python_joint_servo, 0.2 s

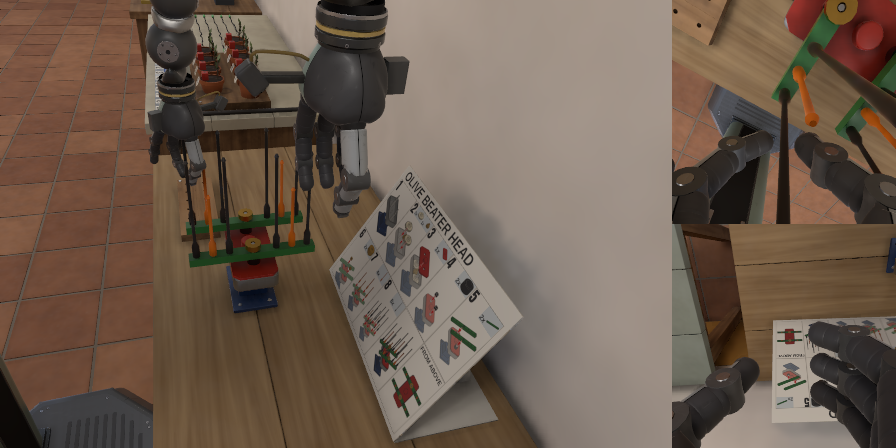R joints 134 52 -134 106 -77 23 46, 504 -356 478, -1 1 -100, 0 100 1, 34, tips 0 -26 145, 23 25 147, 0 26 147, -23 25 147. L joints 96 17 -119 121 -64 -9 -53, 365 63 265, 0 1 -100, 43 -90 -1, 14, tips 0 17 145, 23 -84 142, 0 -15 147, -23 -83 142. Torso joints 929. Base. Camera 356 -762 746, 29 76 -59, 95 -30 8
right.servo_j([2.345, 0.908, -2.335, 1.842, -1.339, 0.407, 0.806])
right.gripper.move(0.034)
right.move_thumb(0.000, -0.026, 0.145)
right.move_index(0.023, 0.025, 0.147)
right.move_middle(0.000, 0.026, 0.147)
right.move_ring(-0.023, 0.025, 0.147)
left.servo_j([1.670, 0.288, -2.071, 2.117, -1.122, -0.156, -0.930])
left.gripper.move(0.014)
left.move_thumb(0.000, 0.017, 0.145)
left.move_index(0.023, -0.084, 0.142)
left.move_middle(0.000, -0.015, 0.147)
left.move_ring(-0.023, -0.083, 0.142)
torso.move(0.929)
base.move(0.000, 0.000, 0.000)

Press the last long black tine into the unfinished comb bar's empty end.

right.move_index(0.023, 0.026, 0.147)
right.move_ring(-0.023, 0.024, 0.147)
left.servo_j([1.651, 0.286, -2.081, 2.103, -1.111, -0.171, -0.943])
left.gripper.move(0.019)
left.move_thumb(0.000, 0.020, 0.145)
left.move_index(0.023, -0.099, 0.132)
left.move_middle(0.000, -0.018, 0.146)
left.move_ring(-0.023, -0.097, 0.134)
